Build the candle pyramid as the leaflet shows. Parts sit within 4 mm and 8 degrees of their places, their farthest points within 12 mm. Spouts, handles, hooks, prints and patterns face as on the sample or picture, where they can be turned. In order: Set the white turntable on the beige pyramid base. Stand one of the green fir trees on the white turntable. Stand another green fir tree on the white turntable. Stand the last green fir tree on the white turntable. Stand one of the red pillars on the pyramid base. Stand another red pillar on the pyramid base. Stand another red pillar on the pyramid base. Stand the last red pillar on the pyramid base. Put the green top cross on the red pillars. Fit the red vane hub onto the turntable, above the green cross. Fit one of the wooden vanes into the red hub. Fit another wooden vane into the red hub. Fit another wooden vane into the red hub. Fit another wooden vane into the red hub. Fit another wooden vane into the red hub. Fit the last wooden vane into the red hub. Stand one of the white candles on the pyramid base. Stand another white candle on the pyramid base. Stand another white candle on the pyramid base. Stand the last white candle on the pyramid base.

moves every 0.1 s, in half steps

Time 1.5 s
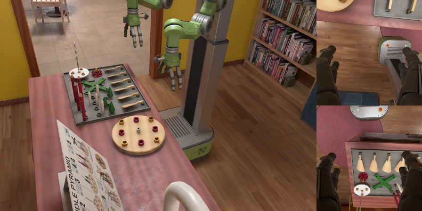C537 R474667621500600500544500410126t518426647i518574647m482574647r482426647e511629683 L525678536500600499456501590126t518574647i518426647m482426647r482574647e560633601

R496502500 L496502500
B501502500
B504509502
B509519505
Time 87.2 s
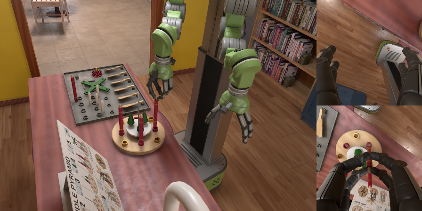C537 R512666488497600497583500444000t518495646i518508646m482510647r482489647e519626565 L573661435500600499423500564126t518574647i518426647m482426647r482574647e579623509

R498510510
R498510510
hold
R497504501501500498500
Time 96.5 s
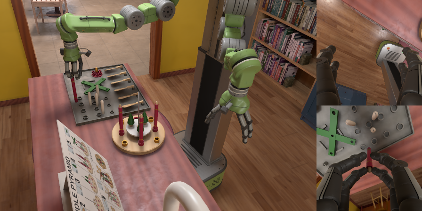C537 R411678538500600500491500400004t518489646i518509647m482511647r482489647e473622581 L573661435500600499423500564126t518574647i518426647m482426647r482574647e579623509

Rt500504501i500495500m500500499r500500499
Rt500504500i500496499m500500499r500500499
Rt500505500i500497500
R492502499t500502498i500496498m500494498r500506498
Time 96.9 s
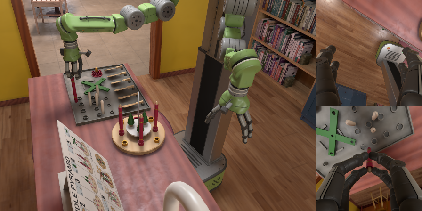C537 R411678538500600500491500400000t518493647i518506647m482512646r482488647e473622581 L573661435500600499423500564126t518574647i518426647m482426647r482574647e579623509

R493486497t500502498i500494497m500493498r500507498
R497468492500498500500e517494494
R514456482500492500500e526494489
R532456468500484500500
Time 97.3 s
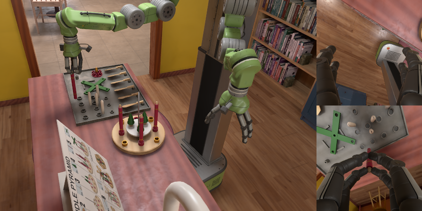C537 R414671536499600500495500400000t518492646i518505646m482511646r482489647e473620580 L573661435500600499423500564126t518574647i518426647m482426647r482574647e579623509

R560464449500476500500
R582476432501470498500
R594480424501468498500
R597482421501468498500
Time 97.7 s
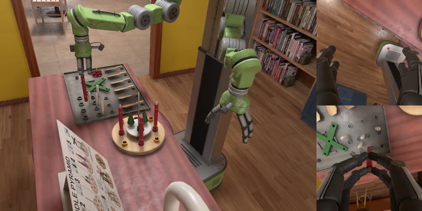C537 R431664522499600500516500401000t518492646i518505646m482511646r482489647e482619575 L573661435500600499423500564126t518574647i518426647m482426647r482574647e579623509

R600482424501468498500
R602486429501468498500
R607500449501468498500
R616512465501468498500
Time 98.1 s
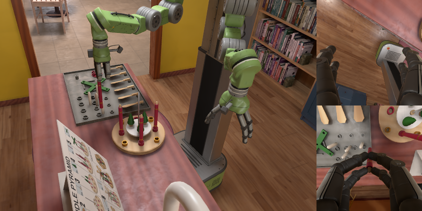C537 R453662509499600500538501408000t518492646i518505646m482511646r482489647e492618570 L573661435500600499423500564126t518574647i518426647m482426647r482574647e579623509

R619520477499468497500e575524507
R616522480499468497500e572524508
R604522484501472498500e562518506
R590518485501476498500e555510503
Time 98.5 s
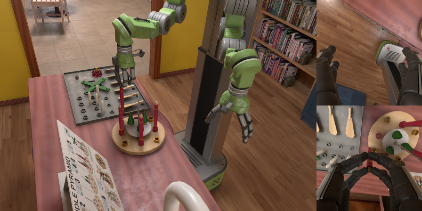C537 R477665504498600500557501418000t518492646i518505646m482511646r482489647e505623572 L573661435500600499423500564126t518574647i518426647m482426647r482574647e579623509

R574518489501480498500e545508501
R558514491501484498500
R542512493501488498500
R528508496i500496498
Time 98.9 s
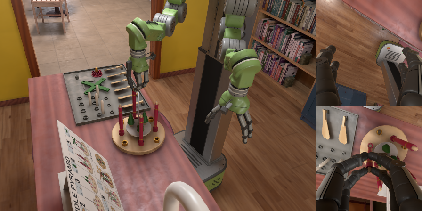C537 R489667502499600500565501424000t518492646i518505646m482511647r482489647e511625573 L573661435500600499423500564126t518574647i518426647m482426647r482574647e579623509

R512506498499496497500
hold
R496504498500500500500t500502499
hold
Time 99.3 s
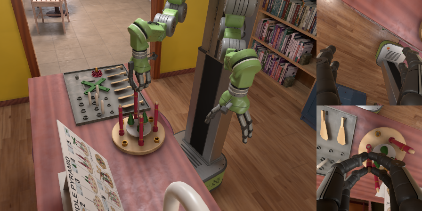C537 R490667502499600500566500425000t518492646i518505646m482511647r482489647e512626573 L573661435500600499423500564126t518574647i518426647m482426647r482574647e579623509

Ri500497499
hold
hold
R497502503
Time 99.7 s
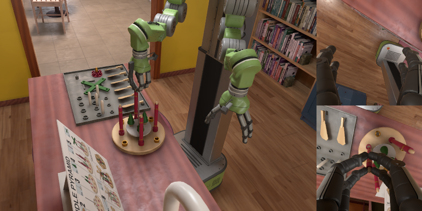C537 R490667502499600500566501425000t518492646i518505646m482511647r482489647e512626573 L573661435500600499423500564126t518574647i518426647m482426647r482574647e579623509

hold
hold
R496502498i500496498
hold
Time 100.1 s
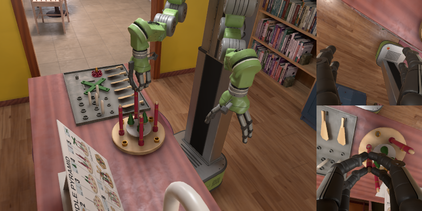C537 R490667502499600500566501425000t518492646i518505646m482511647r482489647e512626573 L573661435500600499423500564126t518574647i518426647m482426647r482574647e579623509

hold
hold
R497508503
R498514506
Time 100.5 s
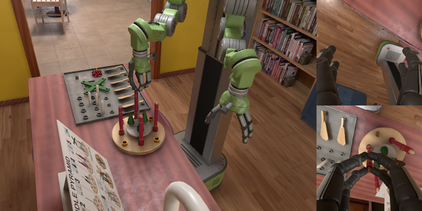C537 R491668502499600500566501425000t518492646i518505646m482511647r482489647e512626574 L573661435500600499423500564126t518574647i518426647m482426647r482574647e579623509

hold
R497508503
hold
hold
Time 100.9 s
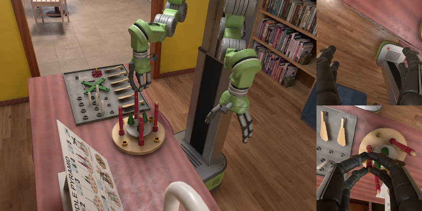C537 R491669503499600500566501425000t518492646i518505646m482511647r482489647e512627574 L573661435500600499423500564126t518574647i518426647m482426647r482574647e579623509

hold
hold
R497506501
R497512501
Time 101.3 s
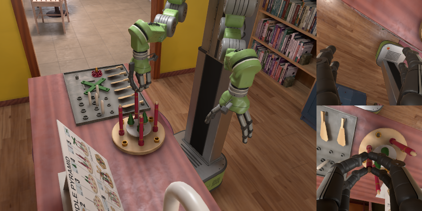C537 R491669503499600500566501425000t518492646i518505646m482511647r482489647e512627574 L573661435500600499423500564126t518574647i518426647m482426647r482574647e579623509

R497516501
R497520501
R496522500
R496528500502500496500
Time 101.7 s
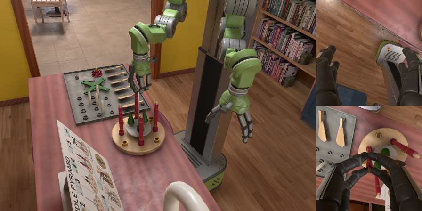C537 R491672503499600499566500425000t518492646i518505646m482511646r482490646e512628575 L573661435500600499423500564126t518574647i518426647m482426647r482574647e579623509

R493534501505500493500
R492538503507500494500
R494538504507500494500
R495530502
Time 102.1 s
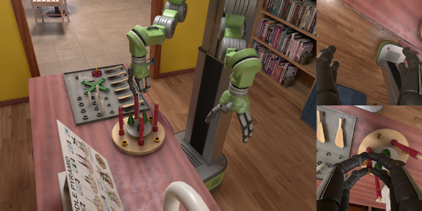C537 R490674503502600501566500425000t518492646i518505646m482510646r482489645e511629574 L573661435500600499423500564126t518574647i518426647m482426647r482574647e579623509

R496528505
R498516506502500501500
R498506504499500502500i500497499
R497502501497500501500
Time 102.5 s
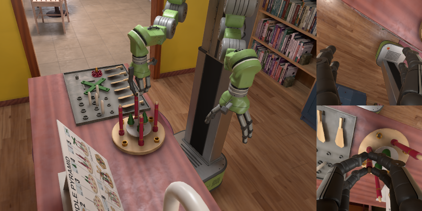C537 R490674503500600500566500425000t518492646i518505646m482511646r482489646e512629574 L573662435500600499423500564126t518574647i518426647m482426647r482574647e579623509

hold
hold
R497502501
Rt500498500i500502500m500499499r500501499
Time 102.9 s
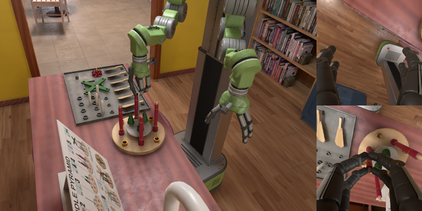C537 R491674503500600500566500425000t518492646i518505646m482511646r482489647e512629575 L573661435500600499423500564126t518574647i518426647m482426647r482574647e579623509

Rt500490501i500512501m500507500r500493500
Rt500485500i500518500m500512500r500488500
Rt500488500m500512500r500488500
Ri500509500m500507500r500493500
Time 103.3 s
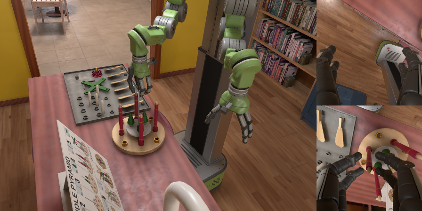C537 R490674503500600500566500425027t518478646i518521646m482522646r482478646e512629575 L573661435500600499423500564126t518574647i518426647m482426647r482574647e579623509

Rr500497500
hold
R496502500
R491488501
R486472503500498500500
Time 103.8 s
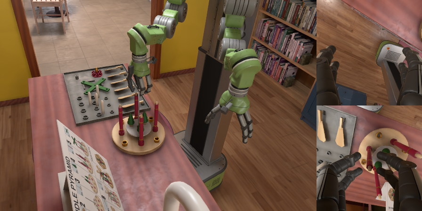C537 R490671503500600500566500425030t518477646i518523646m482523646r482477646e512629575 L573661435500600499423500564126t518574647i518426647m482426647r482574647e579623509

R467462517500496500500
R448466533500494500500
R426490550500490500500
R412516562500486500500
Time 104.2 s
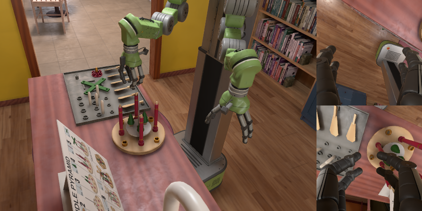C537 R479667511500600499570499429030t518477646i518523646m482523646r482477646e509626578 L573662435500600499423500564126t518574647i518426647m482426647r482574647e579623509

R403536569502484501500
R400548570502484501500
R401552568502484501500
R401554568502484501500
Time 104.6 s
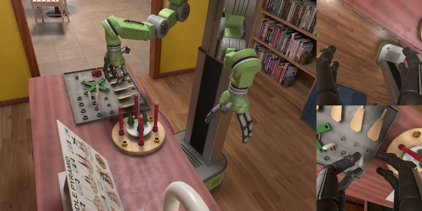C537 R459675526500600500578500438030t518477646i518523646m482523646r482477646e503632584 L573661435500600499423500564126t518574647i518426647m482426647r482574647e579623509

R401554568500486500500
R399554567500486500500
R399552567500484500500
R399552567501484503500
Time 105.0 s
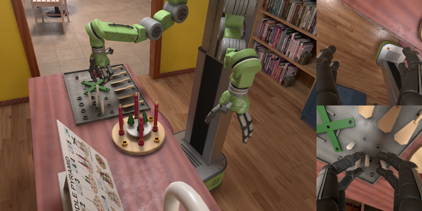C537 R440685541501600500585499447030t518477646i518523646m482523646r482477646e495638589 L573661435500600499423500564126t518574647i518426647m482426647r482574647e579623509

R402552566501486503500
R407552564501486503500
R417550555499486502500
R431546543499488502500
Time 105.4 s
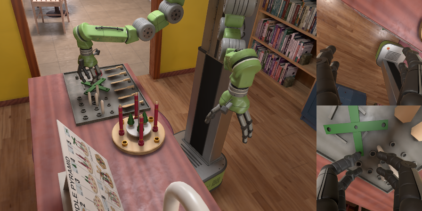C537 R423695554501600500590499455030t518477646i518523646m482523646r482477646e487640592 L573661435500600499423500564126t518574647i518426647m482426647r482574647e579623509

R452548528501492503500
R472548515501494503500
R488542504
R494532500
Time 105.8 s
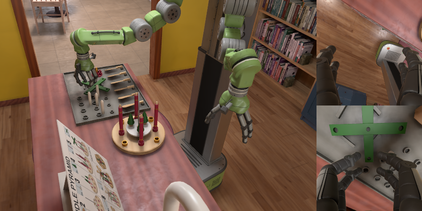C537 R418703557501600500591500459030t518477646i518523646m482523646r482477646e483642593 L573661435500600499423500564126t518574647i518426647m482426647r482574647e579623509

R494520498
hold
R494506498
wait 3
R494506498
R494508498
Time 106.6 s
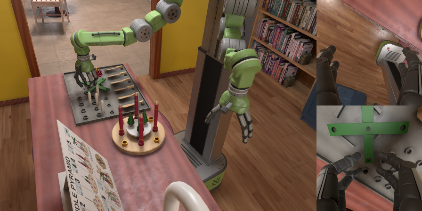C537 R418704557500600500591500459030t518477646i518523646m482523646r482477646e483642593 L573661435500600499423500564126t518574647i518426647m482426647r482574647e579623509

hold
hold
hold
R494522500
R494538500
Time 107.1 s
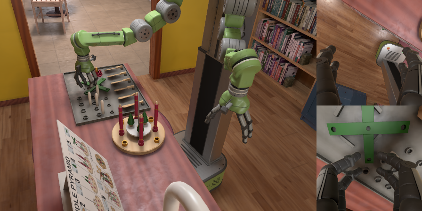C537 R418705557500600500591500459030t518477646i518523646m482523646r482477646e483642593 L573661435500600499423500564126t518574647i518426647m482426647r482574647e579623509

R496546500
R496546500
R496538500
R494528500
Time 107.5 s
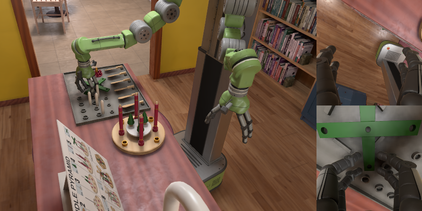C537 R418712557500600500591500459030t518477646i518523646m482523646r482477646e483644593 L573661435500600499423500564126t518574647i518426647m482426647r482574647e579623509

R494518498
R496512498
hold
hold
Rt500504500i500495500m500496500r500505500
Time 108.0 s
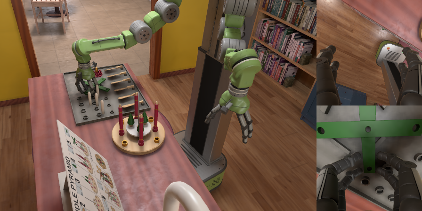C537 R418714557500600500591500459030t518477646i518523646m482523646r482477646e483644592 L573661435500600499423500564126t518574647i518426647m482426647r482574647e579623509

hold
Rt500504500i500495500m500496500
Rt500504500i500495500m500496500r500505500
Rt500504500i500500499m500495500r500501500
Rt500504499i500493498m500493498r500507498
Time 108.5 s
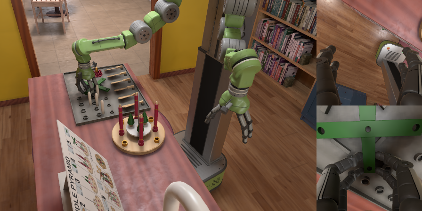C537 R418714557500600500591500459021t518481647i518519647m482519647r482481647e483644592 L573661435500600499423500564126t518574647i518426647m482426647r482574647e579623509

Rt500514494i500477490m500479491r500522490
Rt500524488i500464481m500466481r500535481
R494496498t500526486i500462477m500463478r500538477
R494476498i500462478r500537479
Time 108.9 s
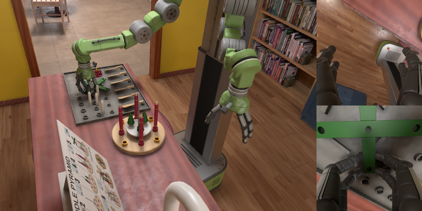C537 R418714557500600500591500459017t518483646i518517646m482517646r482483646e483644592 L573661435500600499423500564126t518574647i518426647m482426647r482574647e579623509

R497454492500498500500m500464479
R503434486500494500500
R514420476501488498500
R526406463501484498500
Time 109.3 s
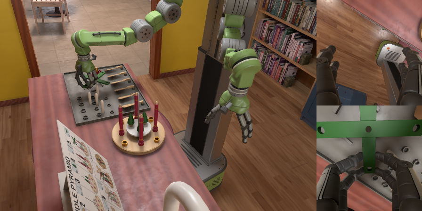C537 R420700554500600500593500462017t518484646i518517646m482517646r482483646e484642592 L573661435500600499423500564126t518574647i518426647m482426647r482574647e579623509

R536406450501484498500
R545412438501482498500
R554432427501482498500
R563450413501482498500e535478462
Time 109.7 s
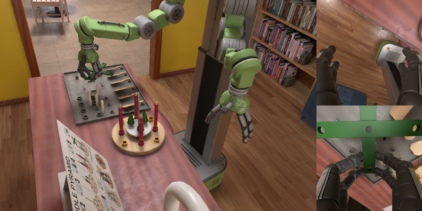C537 R430682542499600500597501474017t518484646i518517646m482517646r482483646e488636587 L573661435500600499423500564126t518574647i518426647m482426647r482574647e579623509

R571464406499482497500e538480459
R573468405499482497500e535478456
R573468405501482498500
R573470405501482498500
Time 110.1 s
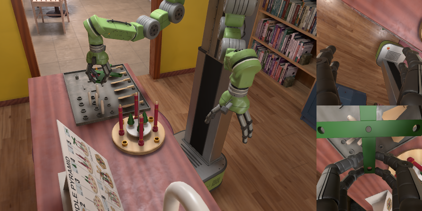C537 R445673523499600500599501487017t518484646i518517646m482517646r482483646e492631578 L573661435500600499423500564126t518574647i518426647m482426647r482574647e579623509

R573468405499482497500
R573468405499482497500
R573468406501482498500
R574468407500482500500
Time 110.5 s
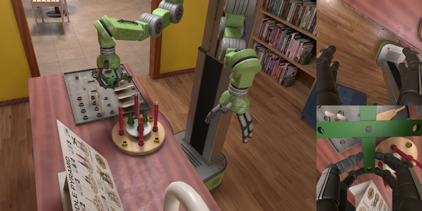C537 R459667505500600501600500498017t518484646i518517646m482517646r482483646e496624566 L573661435500600499423500564126t518574647i518426647m482426647r482574647e579623509

R572466408498482499500
R571468410498484499500
R565470414498484499500
R558474426498486499500e535458441
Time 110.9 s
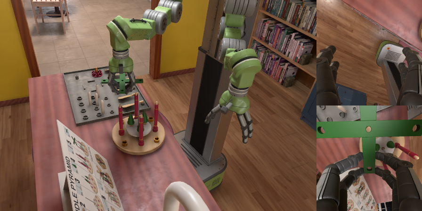C537 R475659484500600501599500512017t518484646i518517646m482517646r482483646e501614554 L573661435500600499423500564126t518574647i518426647m482426647r482574647e579623509

R546478439498488499500e533464446
R537484450498490499500e530468454 Le508504490
R527486461498494499500e528470462
R519492473500496500500
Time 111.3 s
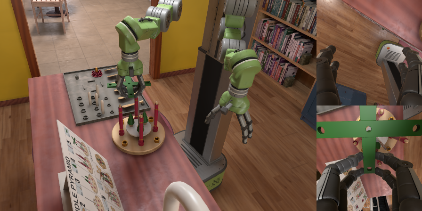C537 R484655472500600500598500519017t518484646i518517646m482517646r482483646e503608545 L573662435500600500423500564126t518574647i518426647m482426647r482574647e579623509

R510496485
R502500494498498499500
hold
hold
